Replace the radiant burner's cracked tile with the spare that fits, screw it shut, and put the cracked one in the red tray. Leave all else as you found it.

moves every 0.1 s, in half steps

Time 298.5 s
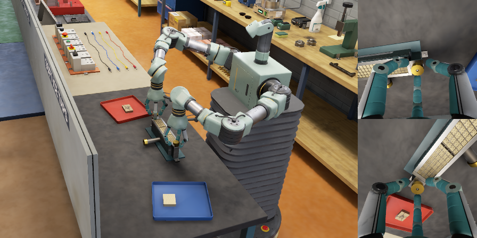C531 R487756686500600500420500440040t500472647i525514647m476514647e499677753 L514756626500600500578500438041t500528646i525486646m476486646e566706579

R502498501500446500500t500507498i491495497m509495497 L502496501499446502500
Rt500502500i498499500m503498500 L502498501499480502500t500499499i497501499m502502499
Rt500503499i496498498m504498498 Lt500491496i488507494m512507494
Rt500514495i484491492m515491492 Lt500482490i478513486m523514485
Rt500523489i473484483m527485483 Lt500475487i471517479m530518478
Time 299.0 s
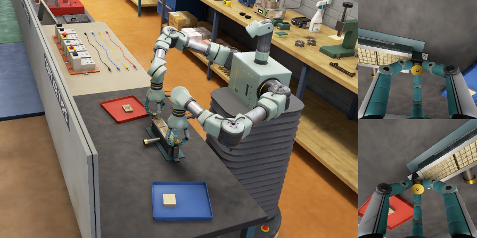C531 R487756686500600500436500423023t500481646i518510646m484509646e500677753 L514756626499600500591500459022t500519645i516490645m484491645e566708579

Rt500519490i475486485m523486485 Lt500482491i478513486m523513485
Rt500517491i478487486m521488487 Lt500485493i481511489m520511488
Ri478487487
L503494502
R503494502
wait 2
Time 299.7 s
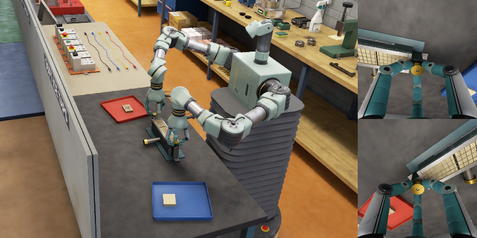C531 R487756686500600500436500423021t500482646i517510646m485509645e500677753 L514756626500600500591500458021t500519645i516490645m484491645e566708579

R503494502500546500500 L503494502500546500500
R503494502500592500500 L503494502500590500500
R502494501500628500500 L503494502500626500500
R502494501502636501500t500518490i476487485m522487486 L503494502500634500500t500483492i479513487m522513486
R503494499501638503500t500521489i473485482m524485484 L503494502500636500500t500481490i476514484m525514483
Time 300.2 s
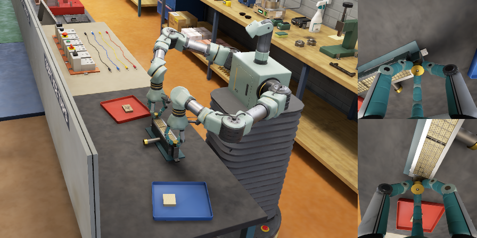C531 R487756686501600500401501486021t500481646i517509646m485509645e499678753 L514756626500600500540500409021t500519645i516490645m484491645e566703579

R502494501501638503500t500523487i470484479m527484481 L503494502498636499500t500478488i474515481m528515480
R502494501499638502500t500525486i469483478m528483479 L502494501498636499500t500477487i473516480m529516479
R502494501499638502500i470483478 L502494501500636500500
R502494501499640502500m529484479 L502494501500634500500
R502494501500638500500 L503494502500634500500
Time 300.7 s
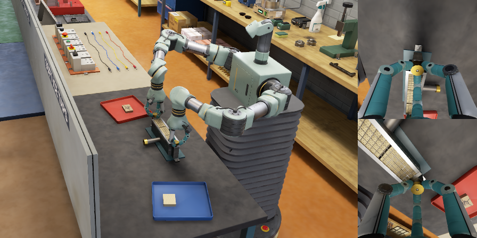C531 R487756686500600500438500579020t500482646i516510645m484508645e498681754 L514756626500600500443500418021t500518645i516490645m484491645e566696579

R502494501500638500500 L503494502500636500500
R501494503500638500500 L503494502500636500500
R501494503499638502500 L503494502500636500500
R501494503499638502500 L503494502500636500500
R501494503502638501500i472482479 L503494502500636500500
